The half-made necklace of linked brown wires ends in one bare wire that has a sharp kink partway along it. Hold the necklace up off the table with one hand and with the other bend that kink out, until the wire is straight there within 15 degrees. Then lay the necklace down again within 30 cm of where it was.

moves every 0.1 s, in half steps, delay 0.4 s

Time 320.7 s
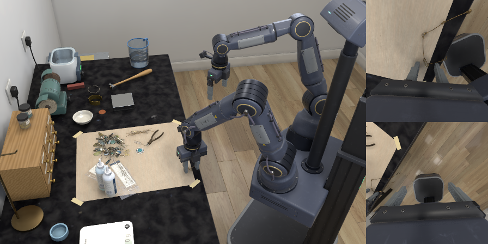C541 R539748589500600500557500582110e615671594 L510788512500600499591500542039e552672478

L503500497
hold
L502502499
L502504499
L502498501
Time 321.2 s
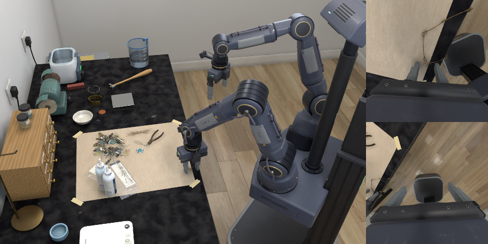C541 R539748589500600500557500582110e615671594 L510788511500600499591500542039e552672478

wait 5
L502502499
L502504499500500500462
hold
hold
hold
hold
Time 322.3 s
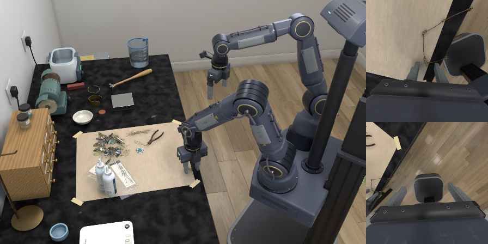C541 R539748589500600500557500582110e615671594 L511788511500600500591501541038e552672478

hold
hold
hold
hold
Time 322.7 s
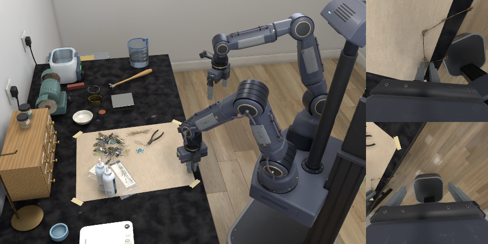C541 R539748589500600500557500582110e615671594 L510788511500600500591500542012e552672478

hold
hold
hold
hold
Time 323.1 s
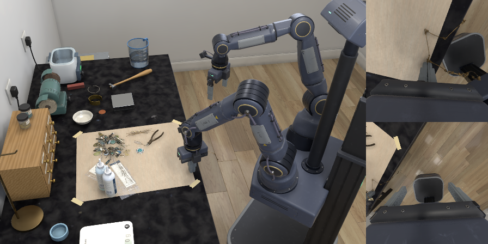C541 R539748589500600500557500582110e615671594 L511788511500600499591500542000e552672478

hold
hold
hold
hold
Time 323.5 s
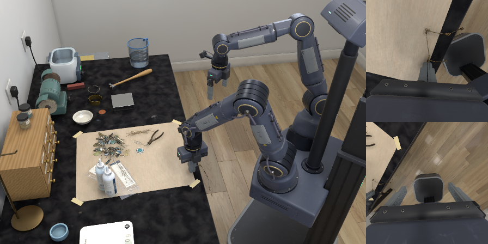C541 R539748590500600500557500582110e615671594 L511788511500600499591500542000e552672478

hold
hold
hold
hold
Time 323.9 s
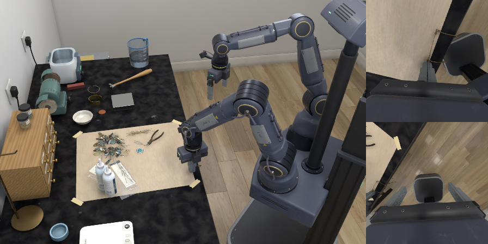C541 R539748590500600500557500582110e615671594 L511788511500600499591500541000e552672478

hold
hold
hold
hold
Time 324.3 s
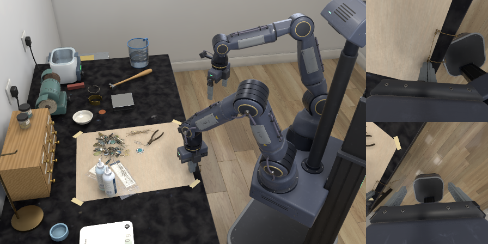C541 R539748590500600500557500582110e615671594 L511788511500600499591500541000e552672478

hold
hold
hold
hold
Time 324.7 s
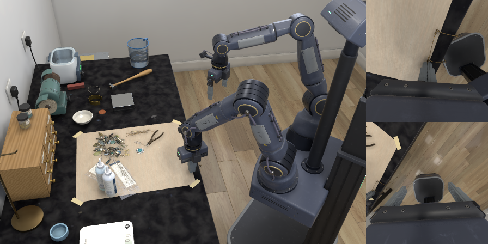C541 R539748590500600500557500582110e615671594 L511788511500600499591500541000e552672478

hold
hold
hold
hold
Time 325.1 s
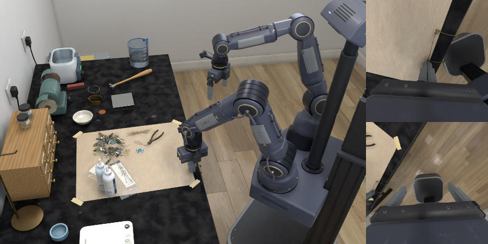C541 R539748590500600500557500582110e615671594 L511788511500600499591500541000e552672478

hold
hold
hold
hold
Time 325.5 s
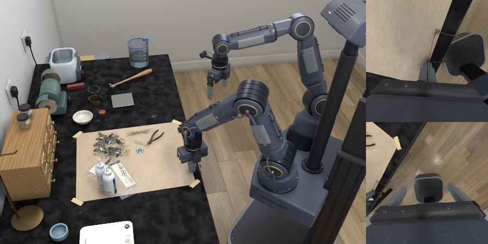C541 R539748590500600500557500582110e615671594 L511788511500600499591500541000e552672478

hold
hold
hold
hold
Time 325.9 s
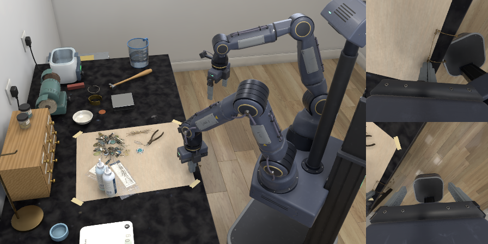C541 R539748590500600500557500582110e615671594 L511788511500600499591500541000e552672478

hold
hold
hold
hold
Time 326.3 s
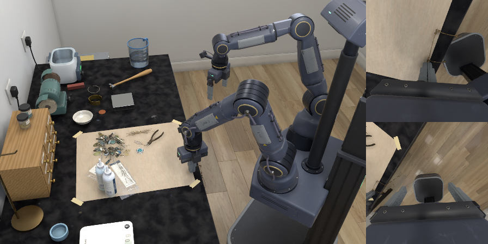C541 R539748590500600500557500582110e615671594 L511788511500600499591500541000e552672478

hold
hold
hold
hold
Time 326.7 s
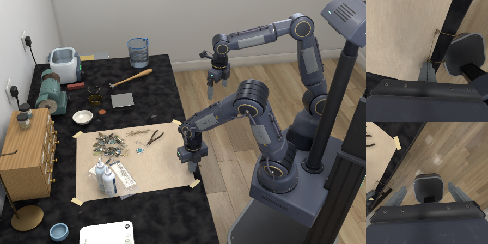C541 R539748590500600500557500582110e615671594 L511788511500600499591500541000e552672478

hold
hold
hold
hold
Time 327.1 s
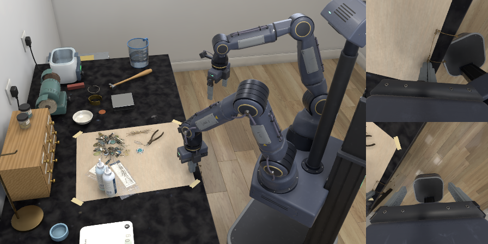C541 R539748590500600500557500582110e615671594 L511788511500600499591500541000e552672478

hold
hold
hold
hold
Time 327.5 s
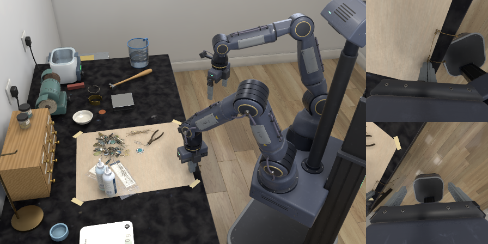C541 R539748590500600500557500582110e615671594 L511788511500600499591500541000e552672478

hold
hold
hold
hold
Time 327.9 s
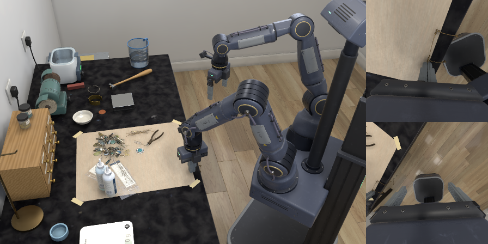C541 R539748590500600500557500582110e615671594 L511788511500600499591500541000e552672478

hold
hold
hold
hold
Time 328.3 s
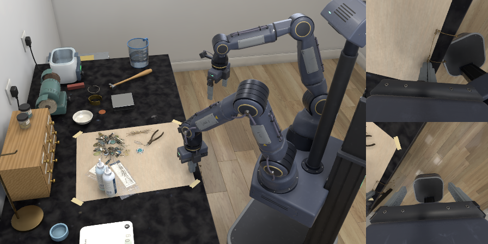C541 R539748590500600500557500582110e615671594 L511788511500600499591500541000e552672478

hold
hold
hold
hold
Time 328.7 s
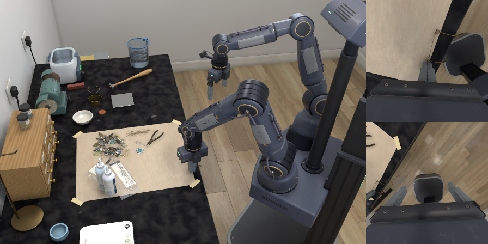C541 R539748590500600500557500582110e615671594 L511788511500600499591500541000e552672478

hold
hold
hold
hold
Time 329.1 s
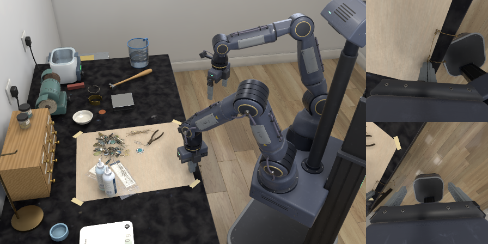C541 R539748590500600500557500582110e615671594 L511788511500600499591500541000e552672478

hold
hold
hold
hold
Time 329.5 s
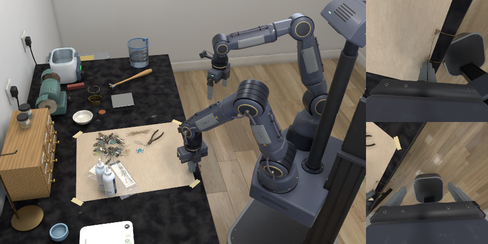C541 R539748590500600500557500582110e615671594 L511788511500600499591500541000e552672478

hold
hold
hold
hold
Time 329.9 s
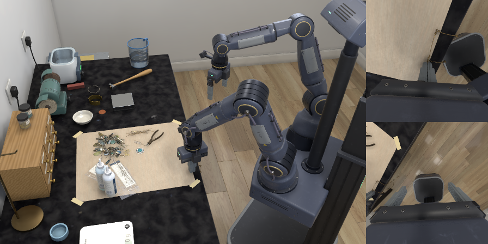C541 R539748590500600500557500582110e615671594 L511788511500600499591500541000e552672478

hold
hold
hold
hold
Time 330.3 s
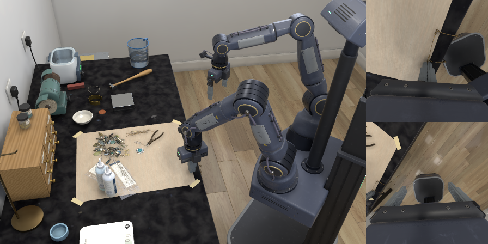C541 R539748590500600500557500582110e615671594 L511788511500600499591500541000e552672478

hold
hold
hold
hold
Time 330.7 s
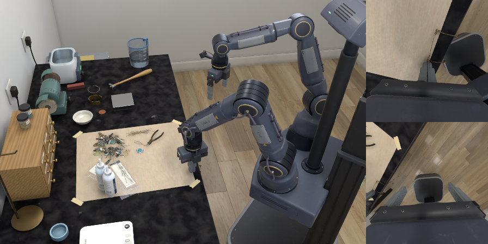C541 R539748590500600500557500582110e615671594 L511788511500600499591500541000e552672478

hold
hold
hold
hold
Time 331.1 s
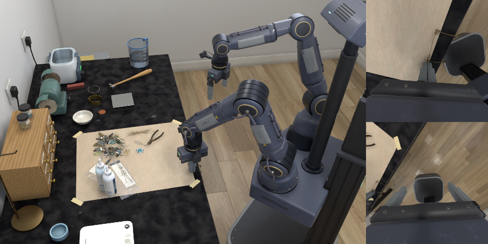C541 R539748590500600500557500582110e615671594 L511788511500600499591500541000e552672478

hold
hold
hold
hold
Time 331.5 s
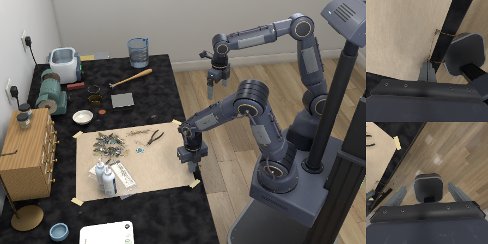C541 R539748590500600500557500582110e615671594 L511788511500600499591500541000e552672478

hold
hold
hold
hold
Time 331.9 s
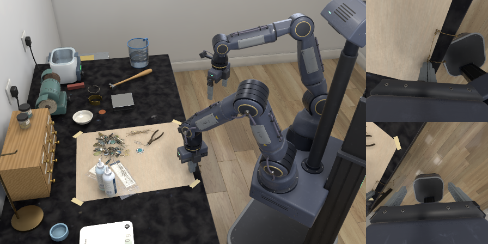C541 R539748590500600500557500582110e615671594 L511788511500600499591500541000e552672478

hold
hold
hold
hold
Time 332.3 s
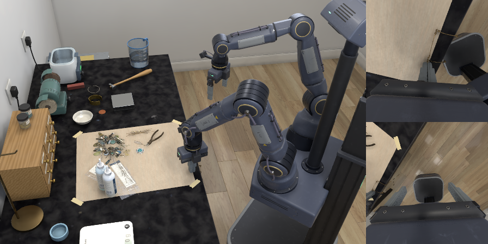C541 R539748590500600500557500582110e615671594 L511788511500600499591500541000e552672478

hold
hold
hold
R503506495499498504460
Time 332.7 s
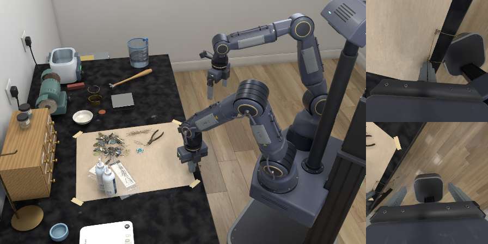C541 R539748590500600500557500582110e615671594 L511788511500600499591500541000e552672478

R504516491496494509460
R508526486493490513460
R509534480490486516500
R511544474488482522460
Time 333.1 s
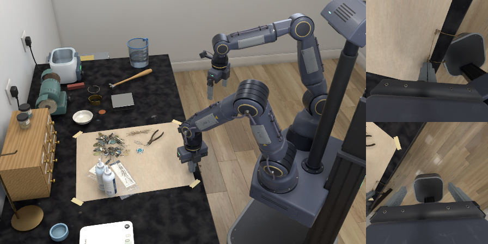C541 R539748589499600500557501582110e615671595 L511788511500600499591500541000e552672478

R509550471485480525460
R510554468485480527460
R509556467485478527500
R507552467485478527500
